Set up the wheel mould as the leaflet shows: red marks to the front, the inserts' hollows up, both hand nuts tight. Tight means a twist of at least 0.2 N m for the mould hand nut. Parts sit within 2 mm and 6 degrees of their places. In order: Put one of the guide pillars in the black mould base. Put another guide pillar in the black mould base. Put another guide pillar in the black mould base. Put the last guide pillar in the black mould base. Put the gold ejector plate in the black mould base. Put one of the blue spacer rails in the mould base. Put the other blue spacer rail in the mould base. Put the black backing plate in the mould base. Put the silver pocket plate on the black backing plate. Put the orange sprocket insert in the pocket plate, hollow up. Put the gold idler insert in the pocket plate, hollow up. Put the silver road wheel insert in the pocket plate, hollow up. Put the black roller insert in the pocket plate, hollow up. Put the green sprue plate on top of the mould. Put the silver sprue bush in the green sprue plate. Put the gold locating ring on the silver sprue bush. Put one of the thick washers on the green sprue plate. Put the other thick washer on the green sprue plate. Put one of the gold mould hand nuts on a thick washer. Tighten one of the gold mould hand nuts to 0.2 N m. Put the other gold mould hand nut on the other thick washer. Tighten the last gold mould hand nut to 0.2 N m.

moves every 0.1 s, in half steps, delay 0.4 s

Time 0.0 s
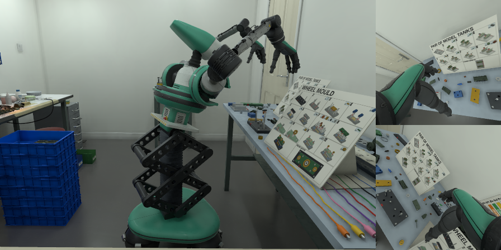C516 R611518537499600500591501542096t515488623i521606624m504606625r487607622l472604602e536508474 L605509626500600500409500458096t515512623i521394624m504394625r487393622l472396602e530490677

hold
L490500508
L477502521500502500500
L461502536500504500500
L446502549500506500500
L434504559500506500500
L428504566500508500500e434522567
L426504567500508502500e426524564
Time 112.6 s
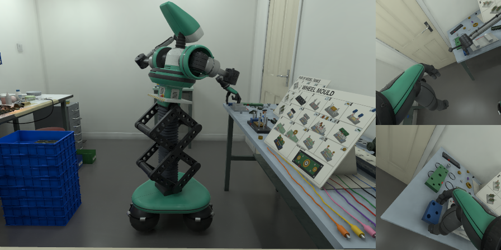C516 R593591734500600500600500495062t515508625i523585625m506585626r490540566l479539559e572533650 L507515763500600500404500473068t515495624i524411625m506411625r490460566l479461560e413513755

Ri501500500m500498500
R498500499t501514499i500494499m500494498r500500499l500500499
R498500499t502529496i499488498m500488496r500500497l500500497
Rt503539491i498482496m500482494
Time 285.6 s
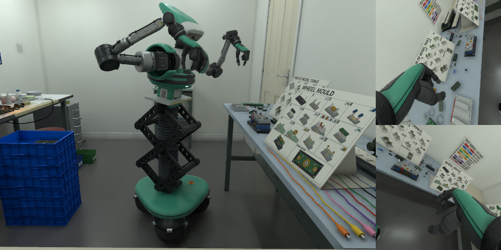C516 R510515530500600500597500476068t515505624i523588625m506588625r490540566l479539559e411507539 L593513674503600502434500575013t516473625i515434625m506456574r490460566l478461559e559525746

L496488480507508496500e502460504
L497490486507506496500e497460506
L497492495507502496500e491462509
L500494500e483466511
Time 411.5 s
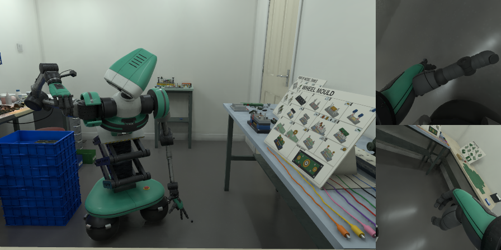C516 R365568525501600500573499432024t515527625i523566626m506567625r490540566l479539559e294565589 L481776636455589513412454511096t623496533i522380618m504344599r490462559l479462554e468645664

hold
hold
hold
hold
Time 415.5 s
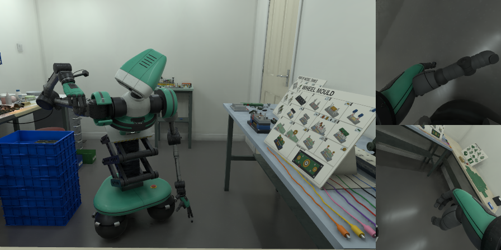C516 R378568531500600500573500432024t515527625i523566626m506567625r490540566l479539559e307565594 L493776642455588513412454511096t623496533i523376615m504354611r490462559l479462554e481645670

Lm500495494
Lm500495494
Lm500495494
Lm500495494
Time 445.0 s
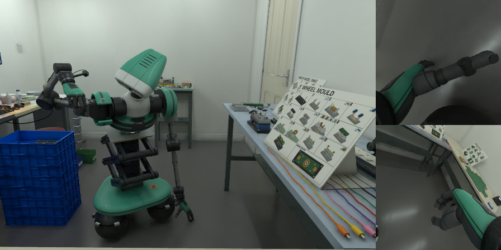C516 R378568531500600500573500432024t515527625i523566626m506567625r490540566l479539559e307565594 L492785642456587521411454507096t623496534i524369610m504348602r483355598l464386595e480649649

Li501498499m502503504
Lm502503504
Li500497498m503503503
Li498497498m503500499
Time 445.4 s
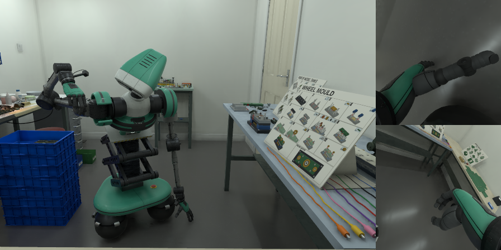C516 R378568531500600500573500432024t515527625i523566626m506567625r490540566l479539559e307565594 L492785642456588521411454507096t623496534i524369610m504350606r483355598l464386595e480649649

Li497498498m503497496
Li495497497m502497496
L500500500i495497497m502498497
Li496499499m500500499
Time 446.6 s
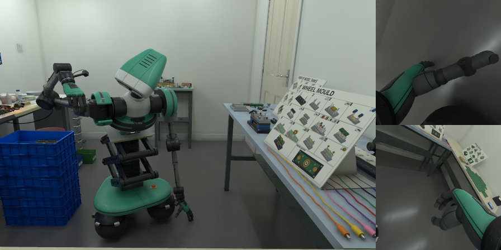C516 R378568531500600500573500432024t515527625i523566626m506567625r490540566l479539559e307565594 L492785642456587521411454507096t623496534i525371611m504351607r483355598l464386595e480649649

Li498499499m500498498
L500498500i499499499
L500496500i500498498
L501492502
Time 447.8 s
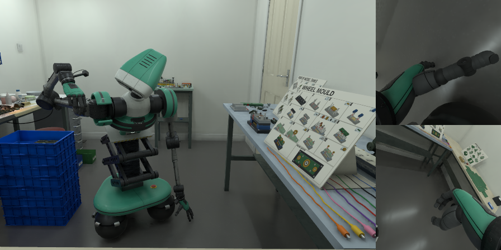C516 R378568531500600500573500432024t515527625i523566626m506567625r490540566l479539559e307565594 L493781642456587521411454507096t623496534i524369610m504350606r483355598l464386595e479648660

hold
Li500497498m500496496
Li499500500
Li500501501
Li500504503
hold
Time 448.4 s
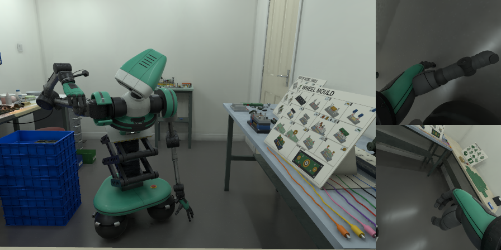C516 R378568531500600500573500432024t515527625i523566626m506567625r490540566l479539559e307565594 L492780642456587521411454507096t623496534i524369610m504350606r483355598l464386595e479647662

hold
hold
hold
hold
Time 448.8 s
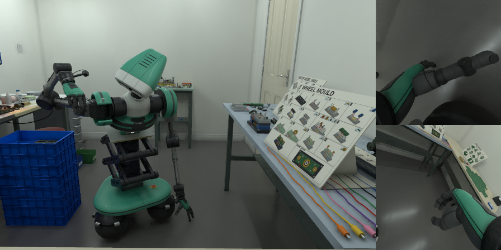C516 R378568531500600500573500432024t515527625i523566626m506567625r490540566l479539559e307565594 L492780642456587521411454507096t623496534i524371611m504347602r483355598l464386595e479647662

L495500502
L489500505
L488502508
L488502508
hold
L496500502
hold
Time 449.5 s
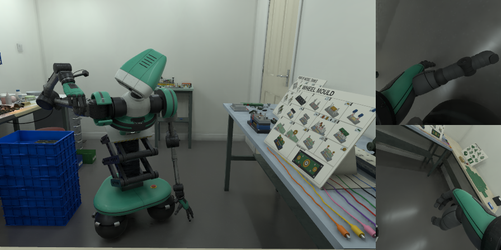C516 R378568531500600500573500432024t515527625i523566626m506567625r490540566l479539559e307565594 L491780643456587521411454507096t623496534i524372612m504347602r483355598l464386595e478647663

hold
hold
hold
hold
L501504502
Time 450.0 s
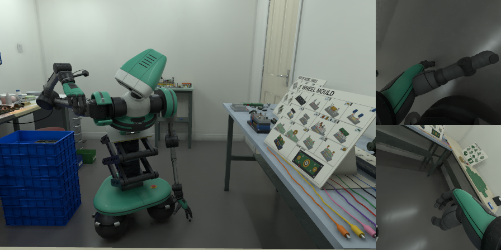C516 R378568531500600500573500432024t515527625i523566626m506567625r490540566l479539559e307565594 L490780644456587521411454507096t623496534i524372612m504347602r483355598l464386595e477647663

L501510502
L501512502
L501512502
L500512500
L499510498
L499508498
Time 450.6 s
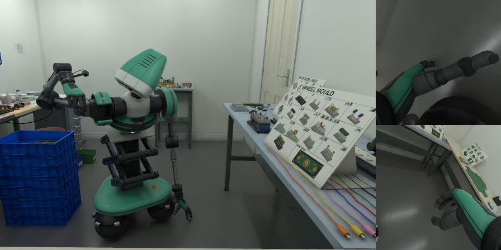C516 R378568531500600500573500432024t515527625i523566626m506567625r490540566l479539559e307565594 L490782644456587521412454507096t623496534i524372612m504347602r483355598l464386595e478648659

hold
L497502499
hold
hold
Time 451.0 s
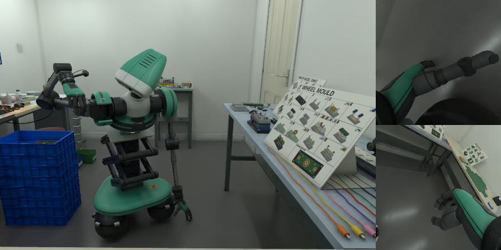C516 R378568531500600500573500432024t515527625i523566626m506567625r490540566l479539559e307565594 L490785644456587521411454507096t623496534i524372612m504347602r483355598l464386595e479649653

hold
hold
hold
hold
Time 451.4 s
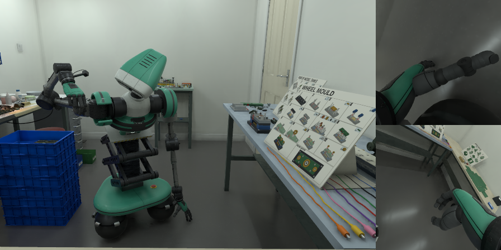C516 R378568531500600500573500432024t515527625i523566626m506567625r490540566l479539559e307565594 L490785644456587521411454507096t623496534i524372612m504346602r483355598l464386595e479649651

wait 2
Li501493494
hold
Li501493493
Li501492492
Li501492491m501501500
Li501489488m502500500
Li499492490m503501500
Li497497496m504501501
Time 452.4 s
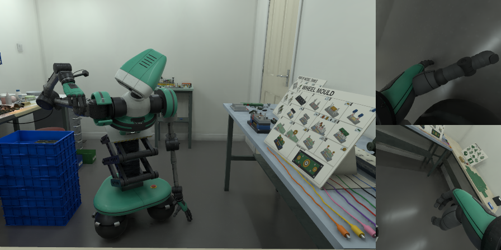C516 R378568531500600500573500432024t515527625i523566626m506567625r490540566l479539559e307565594 L490785644456587521411454507096t623496534i526364605m503346601r483355598l464386595e479649651

Li495504505m505502501
Li494504506m505501501
Li493504505m505500501
Li492507508m506502504
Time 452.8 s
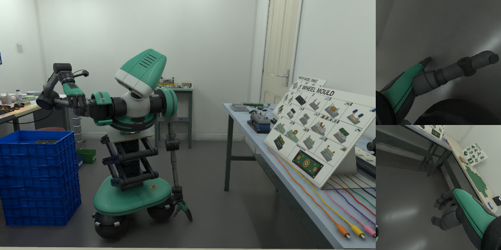C516 R378568531500600500573500432024t515527625i523566626m506567625r490540566l479539559e307565594 L490785644456587521411454507096t623496534i528354593m504347602r483355598l464386595e479649651

Li493507508
Li493506506m507500500
L496498502m507497497
L496496502i495502502m507497497
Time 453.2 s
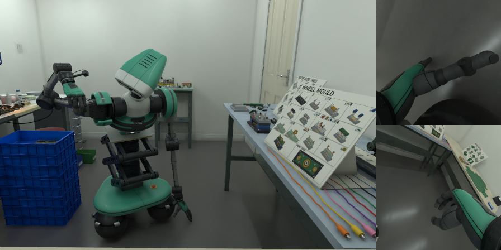C516 R378568531500600500573500432024t515527625i523566626m506567625r490540566l479539559e307565594 L490785644457588521411454507096t623496534i527356597m504348604r483355598l464386595e478649652

L498492501m507497497
L500488500m499497497
L501484502i500498498m495497497
L502482499
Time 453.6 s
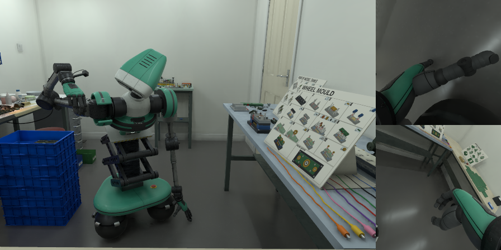C516 R378568531500600500573500432024t515527625i523566626m506567625r490540566l479539559e307565594 L490784644457588521411455507096t623496534i522364605m508347603r483355598l464386595e478649654

L500482500m497498497
L500484500m499500499
L498486501m499501501
Lm500503503
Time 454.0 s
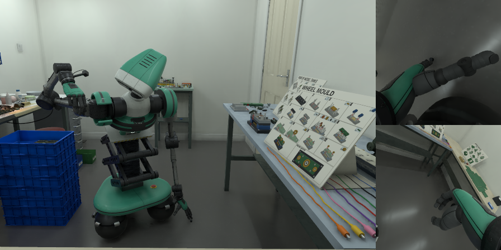C516 R378568531500600500573500432024t515527625i523566626m506567625r490540566l479539559e307565594 L490781644456588521411454507096t623496534i522362604m506345600r483355598l464386595e477648661

hold
hold
L502500499
L505500496
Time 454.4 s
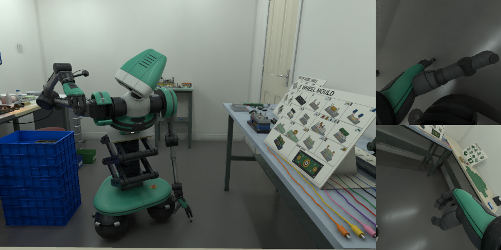C516 R378568531500600500573500432024t515527625i523566626m506567625r490540566l479539559e307565594 L489778644456587521411454507096t623496534i522362603m504345600r483355598l464386595e477647666

L509504491
L514508492
L514512492
L508512494
L501508497
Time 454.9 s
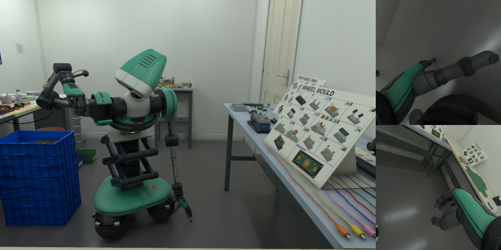C516 R378568531500600500573500432024t515527625i523566626m506567625r490540566l479539559e307565594 L490779643456587521411454507096t623496534i522362603m505347602r483355598l464386595e477647665

hold
hold
L500500500
hold
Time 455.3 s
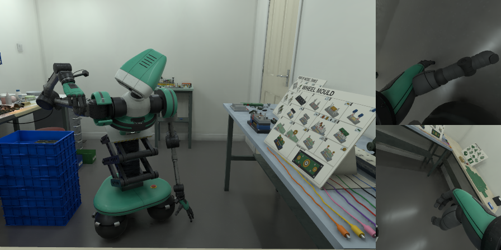C516 R378568531500600500573500432024t515527625i523566626m506567625r490540566l479539559e307565594 L492781642456587521412454507096t623496534i522362603m505347602r483355598l464386595e479648660

hold
Li500506505
Li502504504
Li503502502
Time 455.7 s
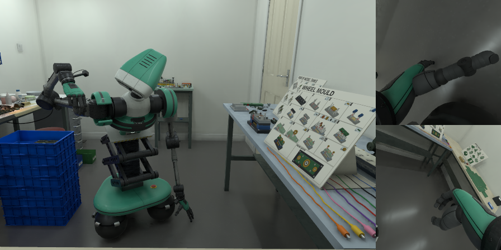C516 R378568531500600500573500432024t515527625i523566626m506567625r490540566l479539559e307565594 L492781642456587521411454507096t623496534i522362603m505347602r483355598l464386595e479648659

Li503497497
Li502498498
hold
Li501497497
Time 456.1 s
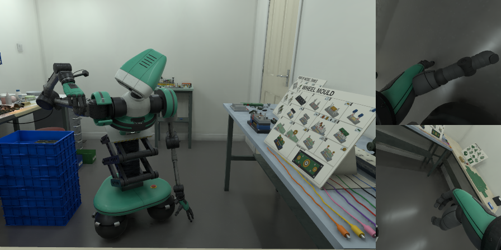C516 R378568531500600500573500432024t515527625i523566626m506567625r490540566l479539559e307565594 L492781642456587521411454507096t623496534i523367608m505347602r483355598l464386595e479648659

hold
Li500497497
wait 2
L500502500i500498498
L500506500
L499508498
L499508498
L500508500i500498498
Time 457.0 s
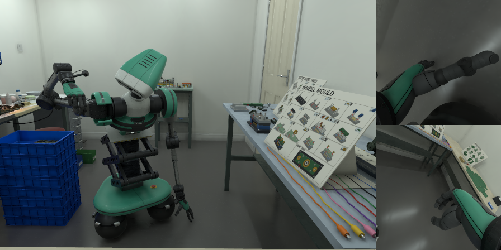C516 R378568531500600500573500432024t515527625i523566626m506567625r490540566l479539559e307565594 L492781642456587521411454507096t623496534i525367608m505347602r483355598l464386595e479648659

L500508500
L500508500i501498498
L498508501i500498498
hold
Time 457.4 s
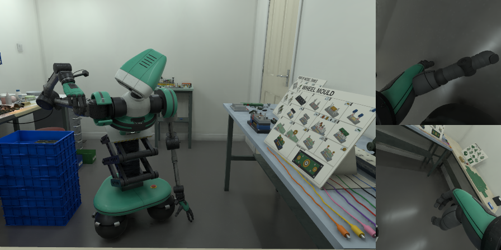C516 R378568531500600500573500432024t515527625i523566626m506567625r490540566l479539559e307565594 L492783642456587521411454507096t623496534i524368609m505347602r483355598l464386595e479649654

hold
hold
L501498502
L503496501
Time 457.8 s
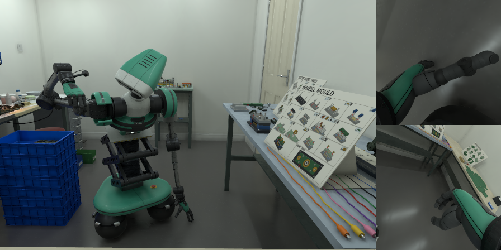C516 R378568531500600500573500432024t515527625i523566626m506567625r490540566l479539559e307565594 L492785642456588521411454507096t623496534i524369610m505347602r483355598l464386595e480649649

L502494499
L499492498
L498490501
L501488502
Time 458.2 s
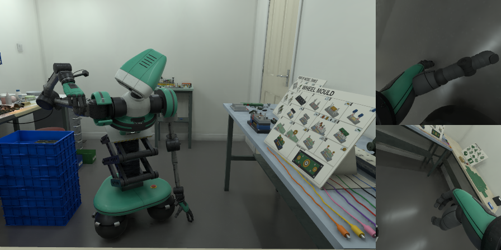C516 R378568531500600500573500432024t515527625i523566626m506567625r490540566l479539559e307565594 L492785642456587521411454507096t623496534i524369610m505347602r483355598l464386595e480649650

L501490502
L500492500
hold
hold
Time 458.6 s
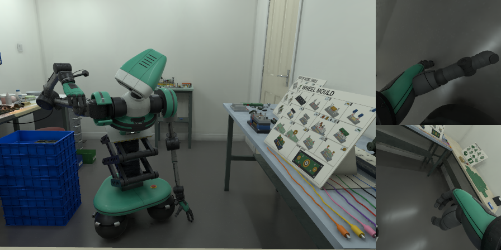C516 R378568531500600500573500432024t515527625i523566626m506567625r490540566l479539559e307565594 L492783642456587521411454507096t623496534i524369610m505347602r483355598l464386595e479648657

hold
hold
hold
hold
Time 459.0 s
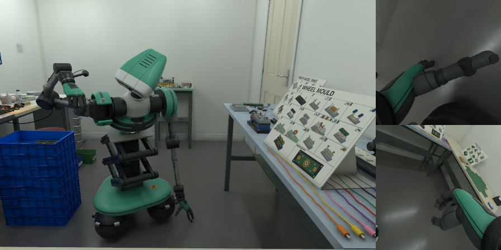C516 R378568531500600500573500432024t515527625i523566626m506567625r490540566l479539559e307565594 L492782642456587521411454507096t623496534i524369610m505347602r483355598l464386595e479648659

hold
L502500499
L504502498
L504504498
L502506499
L500506500
L498506501
L499508498
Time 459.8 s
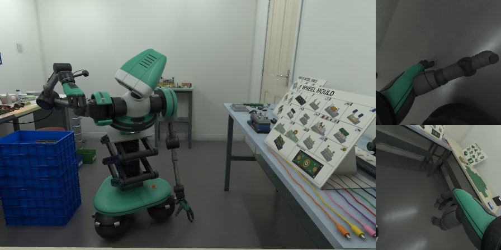C516 R378568531500600500573500432024t515527625i523566626m506567625r490540566l479539559e307565594 L493782642456587521411454507096t623496534i524369610m505347602r483355598l464386595e479648657

L499508498i501497498
L501510502i502498498
L499508503
L497506503i503501501m500501502
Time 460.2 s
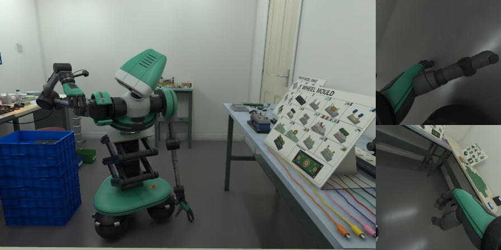C516 R378568531500600500573500432024t515527625i523566626m506567625r490540566l479539559e307565594 L493783641457588520411455507096t623496534i521369610m505347602r483355598l464386595e479649653

Lm500502503
hold
Li502501501m501503503
L495504502
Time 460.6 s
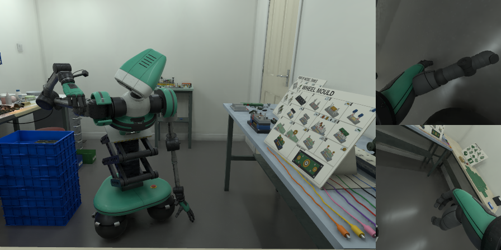C516 R378568531500600500573500432024t515527625i523566626m506567625r490540566l479539559e307565594 L494784641459589520410457507096t623496534i521366606m504346601r483355598l464386595e479649651

Lm502502503
Lm503502503
hold
Li501501501m504498498
Lm504498497
Lm505498497
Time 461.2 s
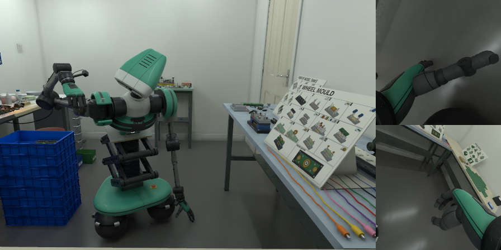C516 R378568531500600500573500432024t515527625i523566626m506567625r490540566l479539559e307565594 L494784641459589520410457507096t623496534i521365607m504346602r483355598l464386595e480649651

L496500502m503498497
L496494502m501499499
L496490502i501501501m498501501
L498488501m497502503
L501488502
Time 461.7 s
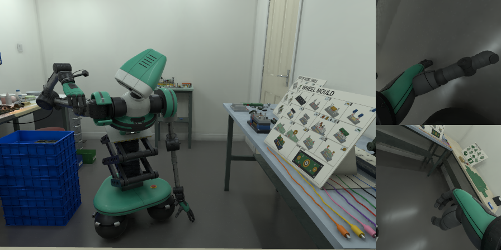C516 R378568531500600500573500432024t515527625i523566626m506567625r490540566l479539559e307565594 L494784641459589520410457507096t623496534i521365606m507344598r483355598l464386595e479649651

L501488502m499502502
L500488500m499500499
L500490500m500500499
L500494500m500501501e508496512
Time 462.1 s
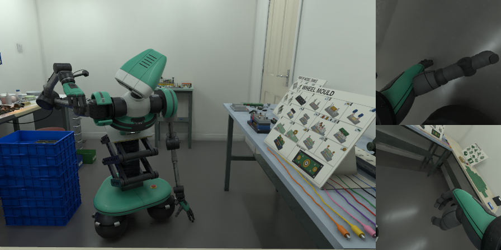C516 R378568531500600500573500432024t515527625i523566626m506567625r490540566l479539559e307565594 L493782642457588521411455507096t623496534i522366607m505344599r483355598l464386595e479648657

hold
hold
hold
hold
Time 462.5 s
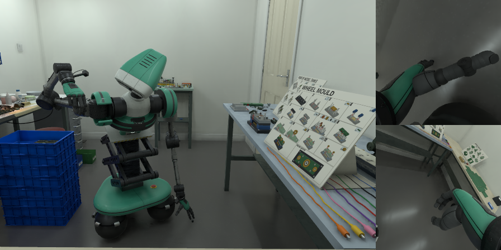C516 R378568531500600500573500432024t515527625i523566626m506567625r490540566l479539559e307565594 L493780642456588521411454507096t623496534i522366607m504345600r483355598l464386595e479648662

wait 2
B502502500
B507506500
B510509500
B508508500
hold
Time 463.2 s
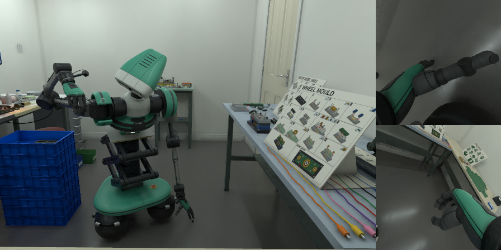C516 R378568531500600500573500432024t515527625i523566626m506567625r490540566l479539559e307565594 L493780642456587521411454507096t623496534i522366607m505347602r483355598l464386595e480648662

hold
hold
hold
hold
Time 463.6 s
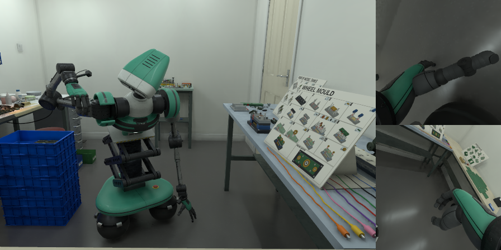C516 R383568529500600500573500432024t515527625i523566626m506567625r490540566l479539559e311565593 L497780641456587521412454507096t623496534i522366607m505347602r483355598l464386595e484648661

hold
hold
Lt500479510i505489487l497494493
Lt488445526i505491490
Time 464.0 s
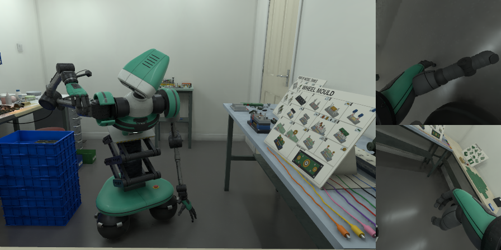C516 R382568530500600500573500432024t515527625i523566626m506567625r490540566l479539559e311565593 L497780641456587521412454507096t623496534i522366607m505347602r483355598l464386595e484648661

Lt463421535i504492491
Lt436422531i501498498l498495495
hold
hold
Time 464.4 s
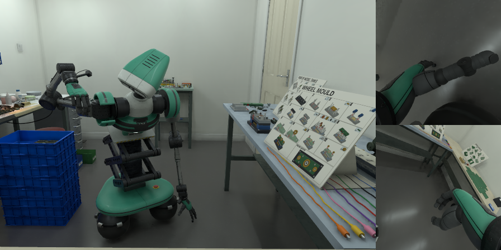C516 R382568530500600500573500432024t515527625i523566626m506567625r490540566l479539559e311565593 L497780641456587521412454507096t623486539i524360602m505347602r483355598l463384592e484648661

hold
Lt493497500l500500499
hold
Lt515507498i499505506l502504504
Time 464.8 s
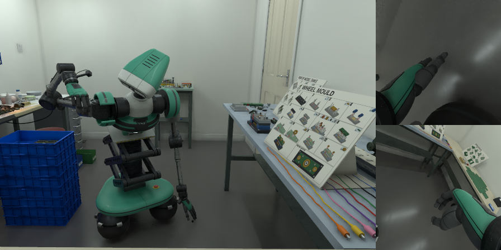C516 R382568530500600500573500432024t515527625i523566626m506567625r490540566l479539559e311565593 L497780641456587521412454507034t566401574i526356597m505347602r483355598l460377586e484648661

Li499504505l503501502
Lt517508498i499505505l502501502
Lt516510497i499506506l501502502
Lt515510497i499506506l500502502
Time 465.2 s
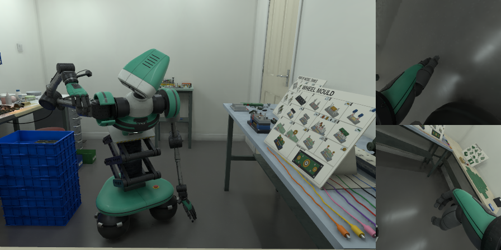C516 R382568530500600500573500432024t515527625i523566626m506567625r490540566l479539559e311565593 L497780641456587521412454507030t556396574i526356597m505347602r483355598l460377585e484648661

Lt515511497i499504504l500502502
Lt514512496i499505505l501502502
Lt513513496i500502502l501502502
Lt513514495l501502502
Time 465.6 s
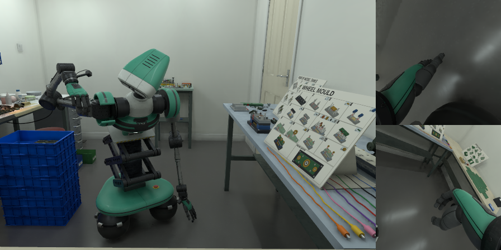C516 R382568530500600500573500432024t515527625i523566626m506567625r490540566l479539559e311565593 L497780641456587521412454507038t579408571i525363605m505347602r483355598l463380589e484648661

Lt513515495i500501501l500502502
Lt512516494i500501500l500502502
Lt511516493l500502502
Lt508514494i500498498l500502502
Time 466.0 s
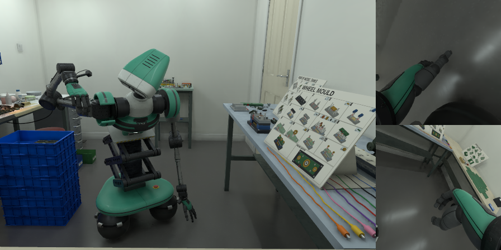C516 R382568530500600500573500432024t515527625i523566626m506567625r490540566l479539559e311565593 L497780641456587521411454507050t596422567i524368609m505347602r483355598l464383591e484648661

L498500501t507513494i500497498l500502502
L495500502t507515494l500502502
L489500505t507516492i500497498
L487502506t506517492i500500499l501500500
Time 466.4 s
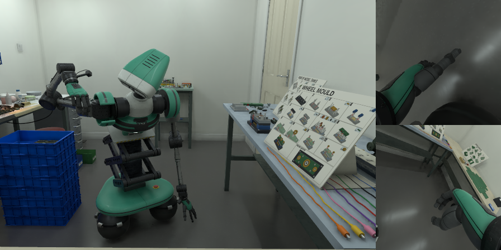C516 R382568530500600500573500432024t515527625i523566626m506567625r490540566l479539559e311565593 L497780641456587521411454507067t610441560i524372612m505347602r483355598l464385594e484648661

L491504504t504517492l500499499
Lt503517492i500498499
L497502499t502517492i500497498
Lt501519491l500500501
